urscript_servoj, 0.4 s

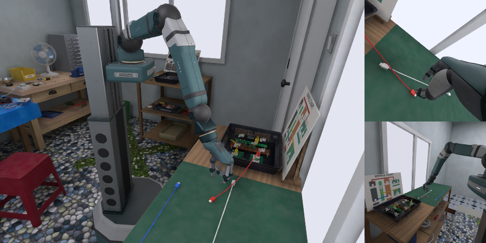R joints 50 68 84 -9 -11, 481 -481 870, -8 -7 -99, 75 -66 -1, 16, tips 15 25 124, 15 69 125, 6 44 74. Torso joints 799. Base. Camera 376 -1080 1358, -4 91 -42, 100 6 2
servoj([0.8653, 1.1863, 1.4659, -0.1512, -0.1841])
rq_move(212)
set_thumb([0.015, 0.025, 0.124])
set_index([0.015, 0.069, 0.125])
set_middle([0.006, 0.044, 0.074])
set_torso([0.799])
set_base([0.000, 0.000, 0.0000])

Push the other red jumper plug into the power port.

servoj([0.8962, 1.2497, 1.4109, -0.1652, -0.2008])
rq_move(213)
set_thumb([0.015, 0.024, 0.124])
